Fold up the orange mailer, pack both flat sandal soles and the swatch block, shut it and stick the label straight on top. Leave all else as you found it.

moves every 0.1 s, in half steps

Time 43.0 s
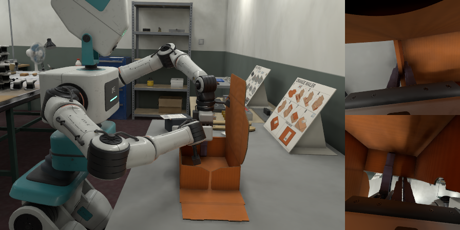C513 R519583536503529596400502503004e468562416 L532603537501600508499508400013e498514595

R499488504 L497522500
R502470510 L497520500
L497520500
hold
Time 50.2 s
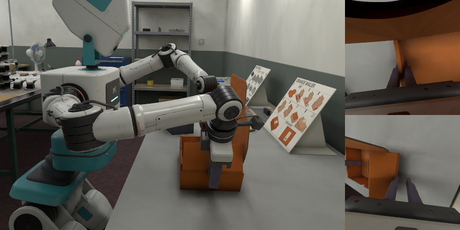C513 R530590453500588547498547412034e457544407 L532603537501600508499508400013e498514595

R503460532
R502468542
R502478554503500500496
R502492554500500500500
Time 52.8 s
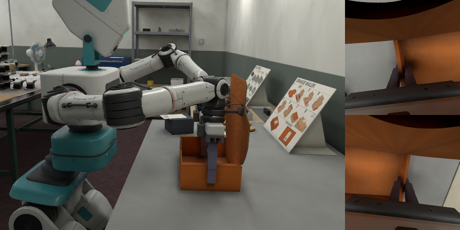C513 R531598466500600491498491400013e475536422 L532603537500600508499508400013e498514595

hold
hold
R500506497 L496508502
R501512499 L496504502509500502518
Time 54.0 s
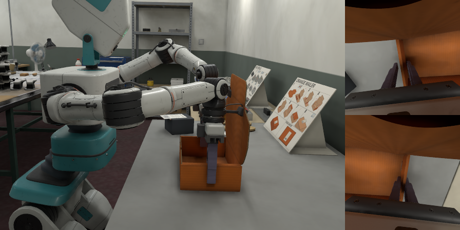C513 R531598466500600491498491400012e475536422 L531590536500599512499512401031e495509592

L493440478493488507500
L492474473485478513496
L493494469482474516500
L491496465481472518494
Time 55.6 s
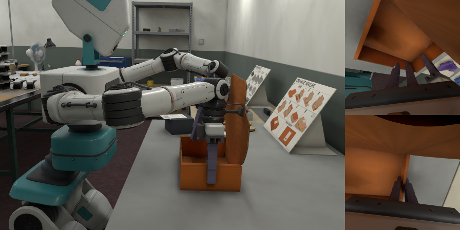C513 R531598466500600491498491400012e475536421 L522579503472581449571482432017e500519600

L495496458481472515500e502508521
L495498461480472517500e503512524
L495498461480474517500e502514521
L497496459482474516496e504516517
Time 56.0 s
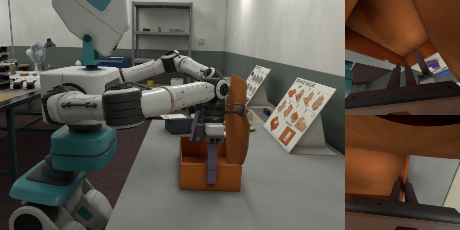C513 R531598466500600491498491400012e475536421 L520578494475569432586483452013e501521605

L497496459482472516500
L497496459481472515500
L498496460481472515500
L498496460482474516500
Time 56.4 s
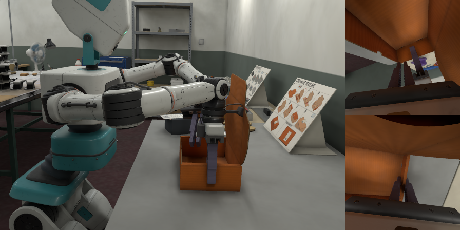C513 R531598466500600491498491400012e475536421 L519577485484556418596488474009e501525607

L498498463482474516500
L498500460481474515503
L499504453481476515503
L499512445481482512503
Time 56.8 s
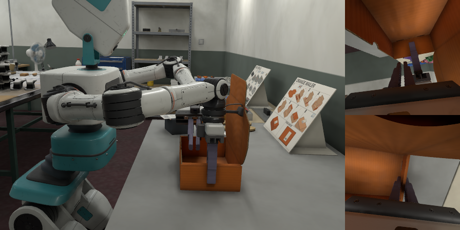C513 R531598466500600491498491400012e475536421 L518576475495542410600498494009e503529606

L500518443483490506503
L502520450487496502495
L503514470
hold
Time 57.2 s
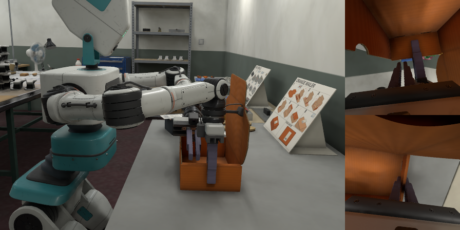C513 R531598466500600491498491400012e475536421 L518580465498534406600500498004e505538600

hold
hold
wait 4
L500502500
hold
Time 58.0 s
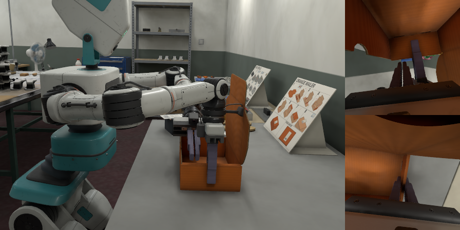C513 R531598466500600491498491400012e475536421 L518580465499534406600500498004e505538600

hold
hold
L503510500500502500500
L501518501
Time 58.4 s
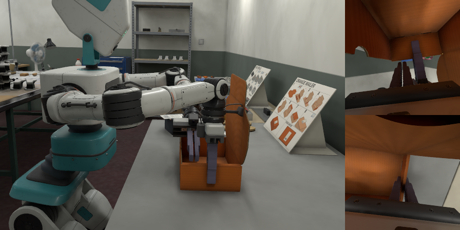C513 R531598466500600491498491400012e475536421 L518581465498534406600500498004e505539600

L501522501
L501520501
L502530504
L502542504504500501500
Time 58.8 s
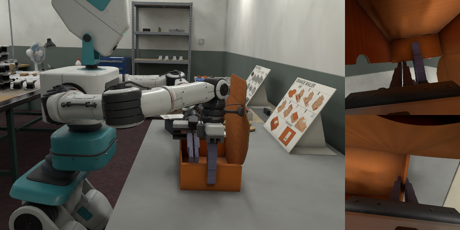C513 R531598466500600491498491400013e475536421 L518582466498531405600499498004e505543601

R500530497 L502552507
R501532499493500502500 L502560507
R500534497 L502562507
R500536497
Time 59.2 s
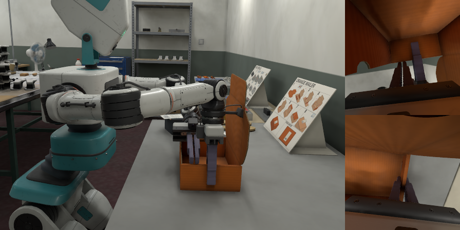C513 R531599466501600491498491400013e475536421 L518583466499528404600498499004e505547602

R500536497
L496548499
R501528499 L499474483
R500524500 L498440479
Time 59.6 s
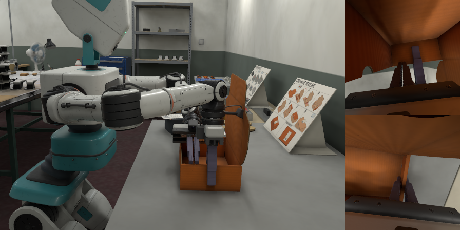C513 R531599466501600492498492400013e475536421 L518584467498533406600500498004e505545602

L499454486
hold
L504500501
hold
hold
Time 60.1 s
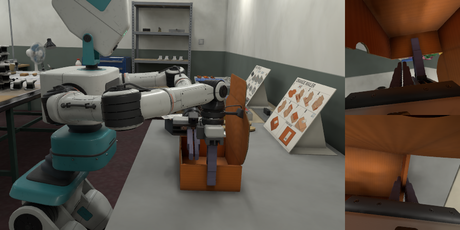C513 R531599466501600492498492400013e475536421 L518579466498534406600500498004e505538600

hold
R500518497 L503498535
R500514497 L505494572500498500505
R500508497 L509492594504492504500
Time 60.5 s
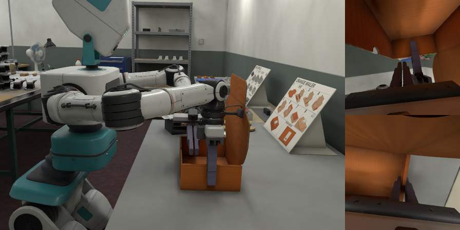C513 R531599466501600492498492400012e475536421 L518578476500535406600500500004e504537608

R498504496 L512494600509486508510
R498502496 L515496603513480512500
L516500607513476515512
L518500608513476515500
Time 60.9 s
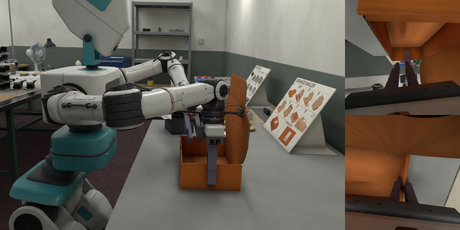C513 R531599466501600492498492400012e475536421 L521577500511543410598509516019e496523625

L519500607516474515506
L519498607516474515500
R497506497 L518498608516474515506
R488506510492502503500 L519500610516474515500
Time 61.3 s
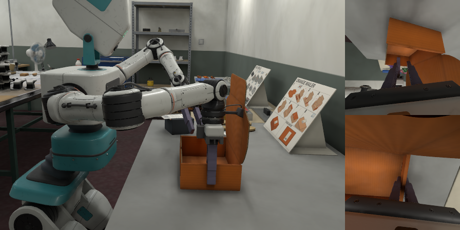C513 R530599467501600492498492400012e475536421 L525577524522554419592516537031e481508637

R477506525492504503500 L519500607516474515506e427440523
R476504529490504505500 L517502594515478513500e439456520
R477504528490502505500 L518502581513482512500e455486529
R477506528 L522504580513480512506e465510538
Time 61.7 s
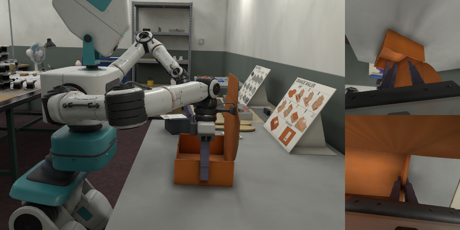C513 R526599474501600492494492401012e476536422 L528577544529564429583521552043e468501644

R475506531490502505500 L532508589513476512500e469522542
R470506535490502505500 L543512599516474512506e476524538
R472506534490502505500 L550516600516474515500e487522526
R479506526490500505520 L555518597516474515506e498522517
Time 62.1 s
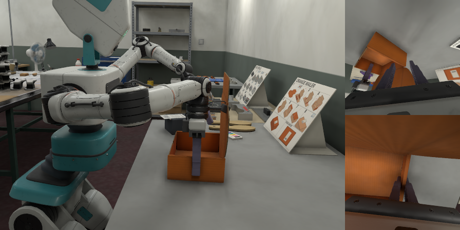C513 R520599482501600491491492401012e478535425 L538579565534574443568522570055e463506653

R486506512 L558520594516474515500e506526514
L558520594515474513506e512530514
L555520594516474512500e515532511
R500494497 L555518594516474512506e520532505
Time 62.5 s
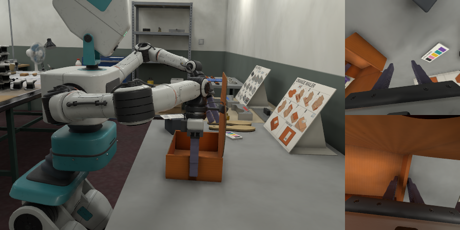C513 R519600483499599488492488401032e480535427 L550584586536584459551519584067e465513656

R500462497 L555518594515474513500e524532500
R501432496500500500500 L555518594515474513506e528530496
R498414490 L554518595515474513500e535532491
R493412478501500501497e476446494 L552518594518474513505e538528486
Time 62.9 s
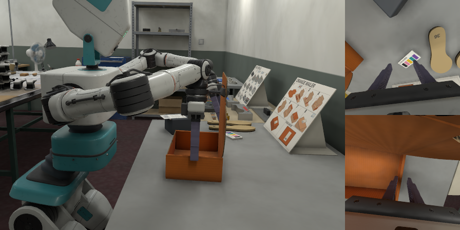C513 R519584481499599488492488401032e479529427 L562587608532591475531514594078e471521655

R485426454507500501500e453458468 L552520594518474513500
R478444432514500499494 L551520593515474513500
R475464418517500499500 L545530590516474512500
R473474413517500499500 L536542585516474512500e542526468
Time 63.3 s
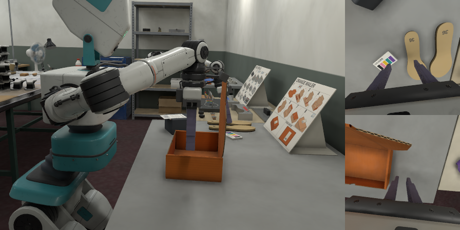C513 R514573465500600499492499400026e466526416 L572593628525597492510505599078e481524648

R472478412515500498500 L526544570513480509500e534528474
R472480412514500499495 L516536547510486507503
R472480412516500501500 L508518524506492503500
R474480416516500501500
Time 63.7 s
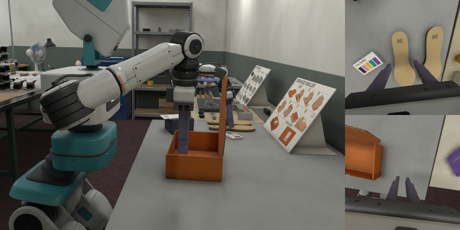C513 R508568446501599512492512401021e449532405 L575600637520598500501500600081e487529644

R477484430511500499500
R485488448508500500500
R493494475
R498498493
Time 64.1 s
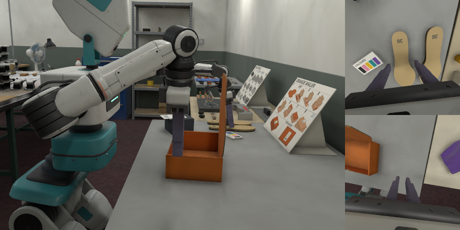C513 R505566437501598518492518402021e442535402 L575599637521598500501500600081e487528644

hold
hold
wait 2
R499500501 L500498500
L499498501
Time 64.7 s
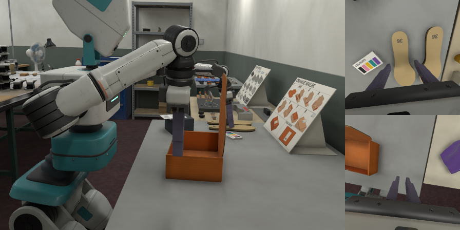C513 R505566437501598517492517402021e442535402 L575599637521598500501500600081e486528644

R499498501
hold
hold
L499504499
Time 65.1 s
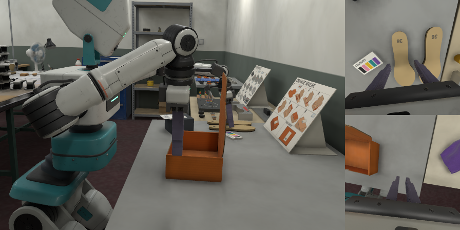C513 R505565437501598517492517402021e442535402 L575599637521598500501500600081e486528644

L497520500
L496534502500500500460
L496526502500500500460
L499510499500500500460
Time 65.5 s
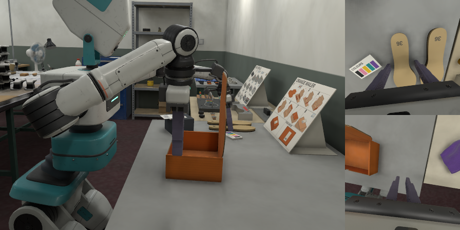C513 R505565437501598517492517402021e442535402 L574604637521598500501500600081e486530645

hold
L500502500
L500502500500500500477
hold
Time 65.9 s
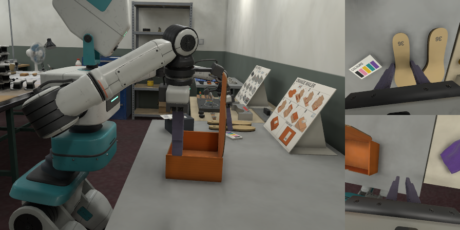C513 R505565437501598517492517402021e442535402 L574604637521598500501500600053e486530645

hold
L500498500
L500484500
L500466500
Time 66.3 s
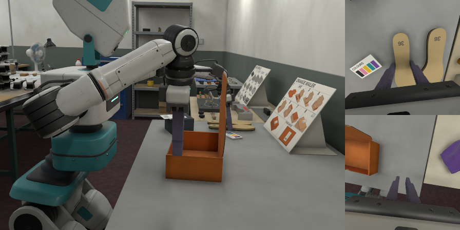C513 R505565437501598517492517402021e442535402 L574602637521598500501500600052e486530645

R500500500 L500448500
L500444500
L500464500
L500488500
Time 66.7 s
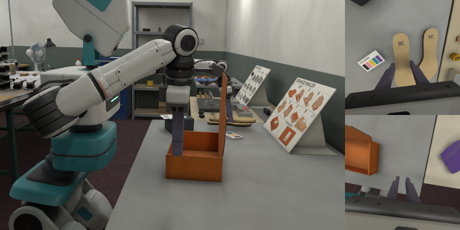C513 R505565437501598517492517402021e442535402 L574593637521598500501500600052e485526644

hold
hold
L492470482500510500500
L483440463500522500500
L467426451501530499500
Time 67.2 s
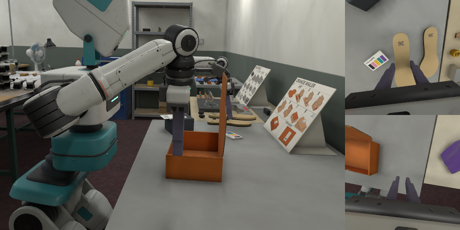C513 R505565437501598517492517402021e442535402 L572587633521598498509500600052e484523644

L452432448500534500500
L431452451499534501500
L413472453499534501500e447486543
L405484456499534501500e441494547
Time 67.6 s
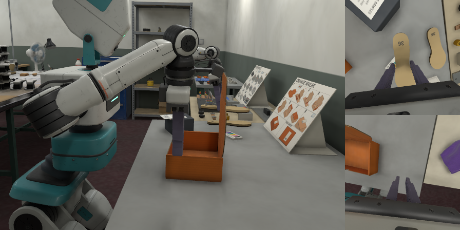C513 R505565437501598518492518402021e442535402 L558576622520598494535499594052e474518652

L400488458499534501500e444504544
L400490458499532501500e448510539
L402492456499532501500
L404492453497534503500
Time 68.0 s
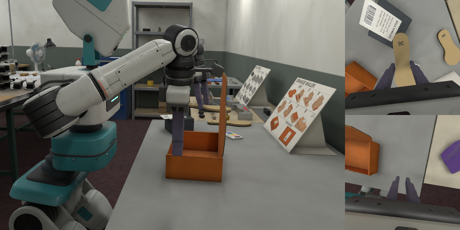C513 R505565437501598518492518402021e442535402 L536573612519598489557499582052e462520661

L411492446499534504500
L433494428500536503500
L458496410499536501500e519474479
L478500399499534501500
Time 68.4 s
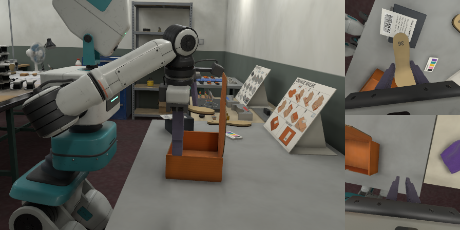C513 R505565437501598517492517402021e442535402 L522572597514598484577499564052e461519661

L491500394499534501500
L495502393499532501500
L498500393499532499500e554468438
L497500394499532499500e552472434
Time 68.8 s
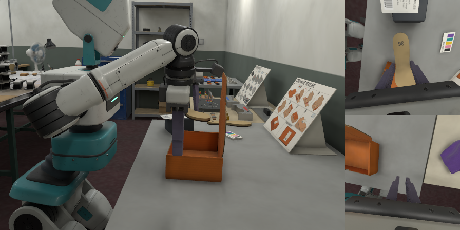C513 R505565437501598517492517402021e442535402 L520572573509598482591500542052e473511648

L497500394497532500500e552478428
L497500394497532500500
L498500395499532499500
L497500394499532499500
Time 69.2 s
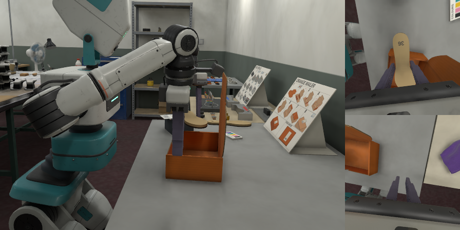C513 R505565437501598517492517402021e442535402 L519572550504598480598500518052e485507631

L498502395499532499500
L498508401499534499500e536504413
L497522411497532500500e530510419
L497552435497520500500
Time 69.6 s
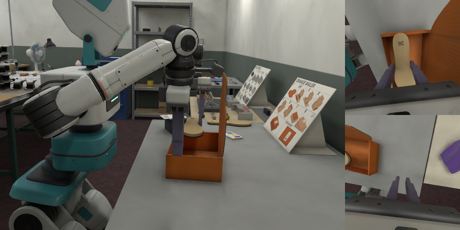C513 R505565437501598517492517402021e442535402 L519575528498598480600500492052e493508612

L500582462499508499500
L501598484
L500598497
L500582500
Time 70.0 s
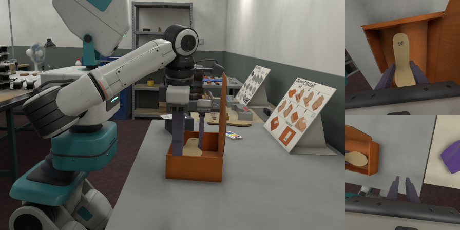C513 R505565437501598517492517402021e442535402 L519595522498598479599500489052e499517607

L500562500500500500511
L499534501
hold
hold
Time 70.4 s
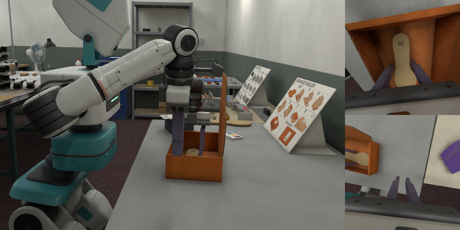C513 R505565437501598517492517402021e442535402 L519604522498598479599500489063e500521607

hold
hold
hold
L500464497e492478500
L500428497e486464501
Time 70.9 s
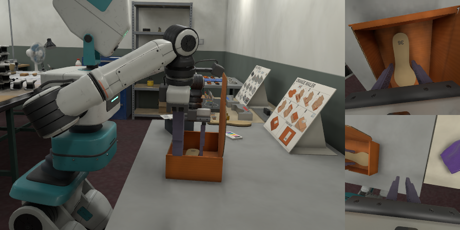C513 R505565437501598517492517402021e442535402 L519598522498598479599500489063e499519607

L500408500e483462504
L500404508500498500500e481462509
L503418535500490500500e475464534
L504440564499480499503
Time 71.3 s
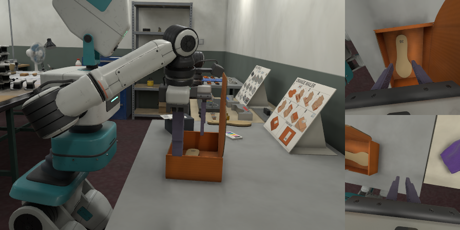C513 R505566437501598518492518402021e442535402 L519579527500598479600499494063e495510611

L508468586497472500500
L510490599497470500504
L510500604499470499500
L512500606497470497500e452504589
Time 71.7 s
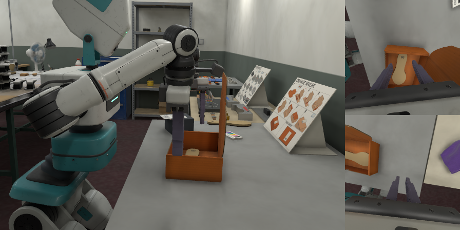C513 R505565437501598518492518402021e442535402 L521576549506597477598498518067e487510631

L515500606499468499500
L520502602499468499503
L529506599499470499500
L537510599499470499500
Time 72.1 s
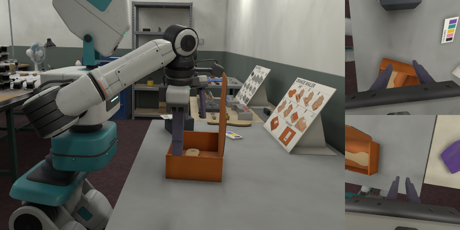C513 R505565437501598518492518402021e442535402 L526577572513596477591497541070e475514648

L547512594500470497500
L552514591500470497503e472520534
L554516592499468499500e474518528
L554516592497468497500e477520525
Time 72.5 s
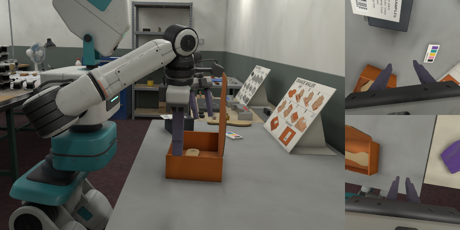C513 R505565437501598518492518402021e442534402 L538581593520596479579497562073e469520656

L555514591498470496500
L555514591498470496503
L554516590497470497500
L554516592499470499500
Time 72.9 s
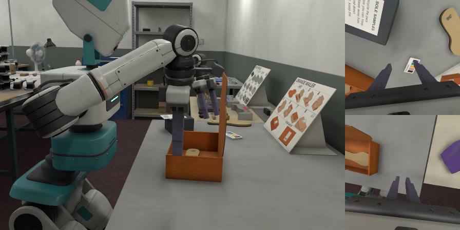C513 R505565437501598517492517402021e442534402 L550584614526595482562498578076e465525661

L554514592500468497500
L554516592498468496503e503506500
L552516591498470496500
L552514591498470496500
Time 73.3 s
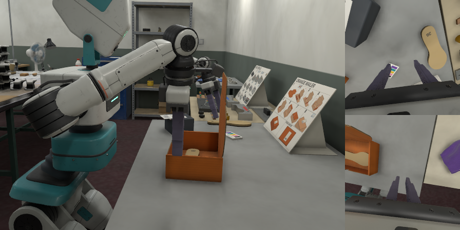C513 R505565437501598517492517402021e442535402 L561587635532594487542498591079e466527661

L554516592498468496500
L555518591498468496500
L548528587500470497500
L542538582500470497500
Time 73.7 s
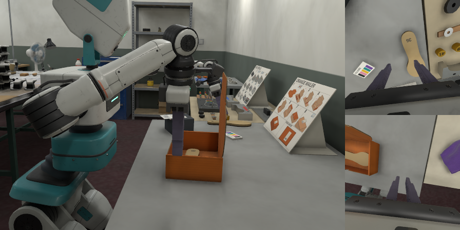C513 R505565437501598517492517402021e442535402 L572593655536593494519499598079e472530658

L531540567497474497500
L522534547500482497500
L512520525501490499500
L505506507
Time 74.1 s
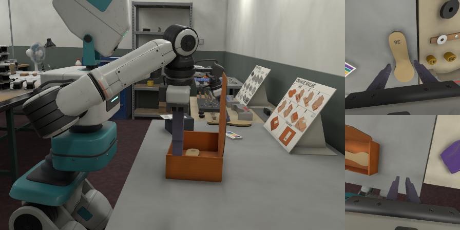C513 R505565437501598517492517402021e442535402 L576599664537593497507500600079e477533655

hold
hold
L500518497
L500534497499500499460
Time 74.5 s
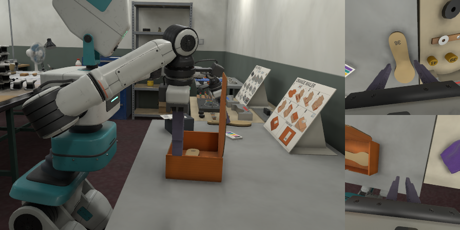C513 R505565437501598517492518402021e442535402 L576602663537593497507500600079e477534655

L500526500499500499460
L500508500500500500460
L501500499500500500473
hold
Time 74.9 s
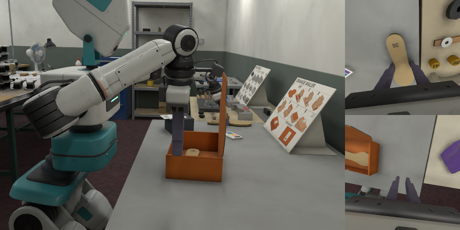C513 R505565437501598517492517402021e442535402 L576604664538593497507500600054e476535656

L500500500
hold
hold
L500498500
L500484500e500486497
